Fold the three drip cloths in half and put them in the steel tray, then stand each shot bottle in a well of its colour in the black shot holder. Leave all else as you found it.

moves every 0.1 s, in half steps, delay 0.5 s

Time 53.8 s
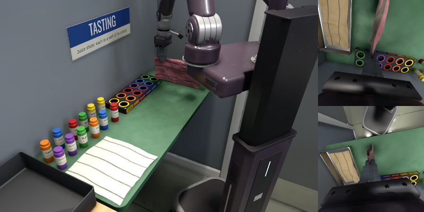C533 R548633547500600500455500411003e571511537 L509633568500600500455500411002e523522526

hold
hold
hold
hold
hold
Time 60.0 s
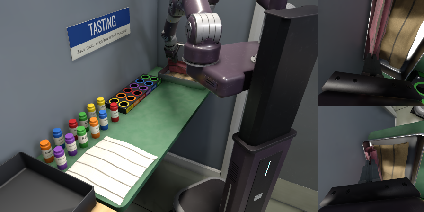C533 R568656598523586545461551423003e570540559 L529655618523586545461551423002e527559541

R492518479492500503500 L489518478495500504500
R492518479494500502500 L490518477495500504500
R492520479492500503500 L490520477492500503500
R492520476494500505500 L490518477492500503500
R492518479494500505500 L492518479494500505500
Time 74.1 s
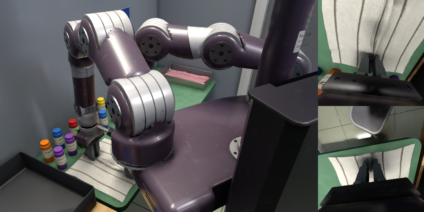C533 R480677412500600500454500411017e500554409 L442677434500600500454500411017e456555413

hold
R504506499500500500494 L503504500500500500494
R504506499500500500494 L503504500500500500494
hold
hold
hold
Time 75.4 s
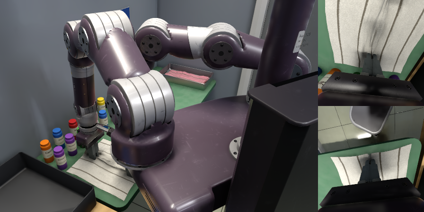C533 R480677412500600500454500411003e500553409 L442677434500600500454500411002e456555413

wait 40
R504502499 L503504498
R504498499 L503498498
R504490499 L503490498
R504478499 L503482498
R506468498 L503470498
R505462496 L503460498
R505458496 L504456499
R504454499 L504454499
R504454499 L503456500
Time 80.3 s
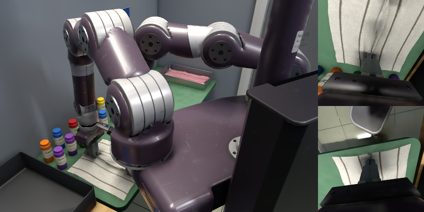C533 R480676412500600500454500411003e500553409 L442676434500600500454500411002e456553413

R504456499 L503456500
R504458499 L504456499
R506460498 L503458498
R506458498 L503458498
R506460498 L504458499
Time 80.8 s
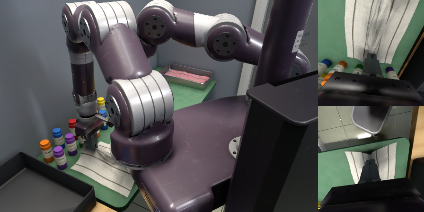C533 R481664412499600500454500411003e502542408 L442665433500600500454500411002e457544411

R506462501 L506460501
R508464504 L507462502
R512464509 L510464507
R512464513 L512464513
R517464520 L516464518
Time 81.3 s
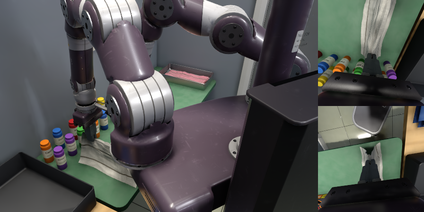C533 R482653412499600500454500411003e506532408 L443653433500600500454500411002e460534408

R520466523 L518466524
R522468526 L520468527
R523470530 L520468527
R521470532 L520470527
R520474527 L519476526
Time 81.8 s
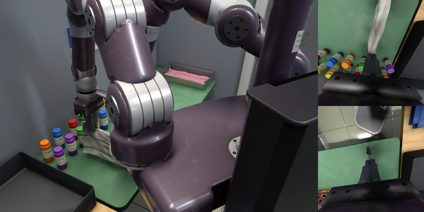C533 R484643414499600500454500411003e511523409 L445643435500600500454500411002e463526406

R518480521 L517480522
R516484518 L514484519
R511490512 L511490512
R506494505 L506494505
R504496502 L501496502
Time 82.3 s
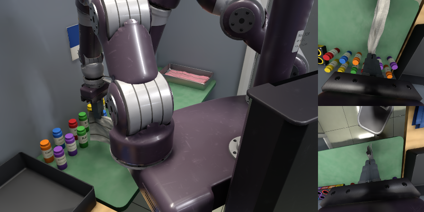C533 R489635422499600500454499411003e518515414 L450635442500600500454500411002e468521406

hold
L502498499
hold
hold
hold
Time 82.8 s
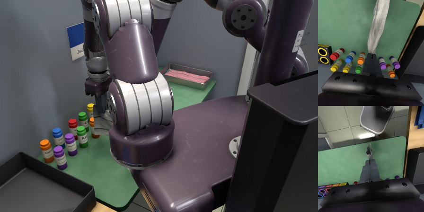C533 R492632426500600500454500411003e521512416 L452632446500600500454500411002e471520407

hold
hold
hold
hold
hold
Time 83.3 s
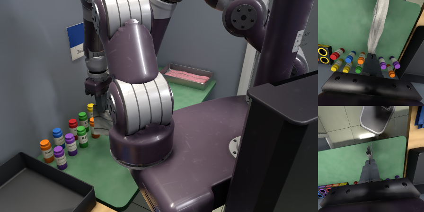C533 R492632426500600500454500411003e521512416 L452632446500600500454500411002e471520407

hold
hold
B501499500
B505494500
L503498500 B510488500
B516482500
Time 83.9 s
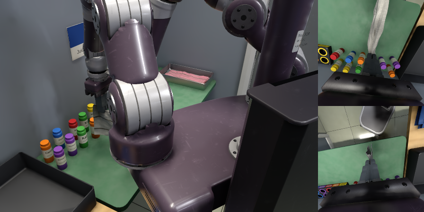C533 R492632426500600500454500411003e521512416 L452632446500600500454500411002e471520407

B521476499
B526470499
B530464499
B533460499
B537456499
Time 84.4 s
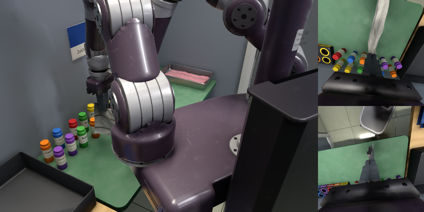C533 R493632430500600500454500411003e522512419 L454632450500600500454500411002e472520410

B540453499
B543450499
B544450498
B545448498
R502498499 B544447499
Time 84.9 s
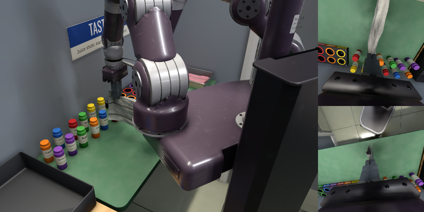C533 R503632453500600500454500411003e531512441 L463632474500600500454500411002e481520432

B545447499
B544449499
B542450499
B539454499
B537457499
